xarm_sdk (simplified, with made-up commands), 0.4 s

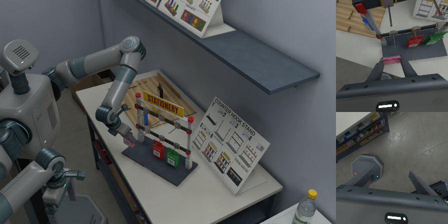R 354 -409 1014, 0 0 -100, 0 -100 0, 128. L 455 122 918, 22 45 -87, 86 -51 -5, 55. Base. Camera 800 -1083 1999, -10 80 -60, 99 12 0
right.set_servo_cartesian([353.8, -409.4, 1013.5, 180.0, 0.1, 0.0])
right.set_gripper_position(850)
left.set_servo_cartesian([455.1, 122.2, 918.3, -177.0, -29.9, 57.7])
left.set_gripper_position(367)
base.move(0.0, 0.0, 0.0)

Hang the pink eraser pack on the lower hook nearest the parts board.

right.set_servo_cartesian([353.6, -409.2, 1013.6, 180.0, 0.1, 0.0])
left.set_servo_cartesian([489.0, 140.9, 842.8, -179.9, -29.8, 59.1])
left.set_gripper_position(353)
